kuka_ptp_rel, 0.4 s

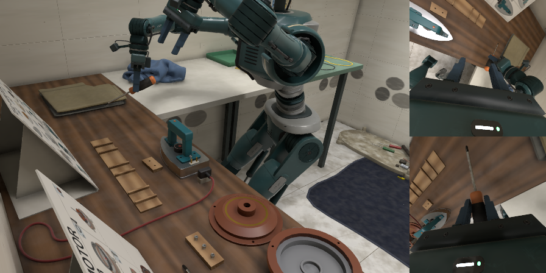R joints 90 21 -86 84 -91 80 62, 524 -22 132, 12 21 -97, 3 -98 -21, 29. L joints 122 41 -86 118 -81 90 120, 415 114 318, 44 -9 -90, 58 -73 36, 55. Torso joints 353. Base. Camera 494 1134 558, -17 -86 -48, -98 17 4

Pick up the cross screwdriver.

R: PTP_REL {A1 1.74, A2 -3.01, A3 3.72, A4 -4.95, A5 10.48, A6 6.27, A7 9.56}
R: GRIP(7.1)
L: PTP_REL {A1 2.31, A2 -6.97, A3 2.00, A4 -4.69, A5 3.02, A6 -0.17, A7 11.23}
SET_torso({t1 2.6})
